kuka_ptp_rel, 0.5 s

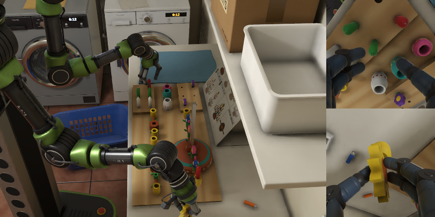R joints 7 19 89 -12 -68 -148, 653 -297 172, 9 13 -99, -82 58 0, 11, tips 0 -15 146, 12 11 146, -12 14 146. L joints 29 -12 117 -16 -69 -155, 391 420 124, 1 -1 -100, 61 79 0, 42, tips 0 30 145, 12 -29 146, -12 -29 147. Torso joints 785. Base. Camera 707 -1022 1233, -13 74 -66, 99 17 0

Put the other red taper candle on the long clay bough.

R: GRIP(0.0)
L: PTP_REL {A1 5.90, A2 1.75, A3 -3.22, A4 1.27, A5 1.62, A6 -2.01}
L: GRIP(41.7)
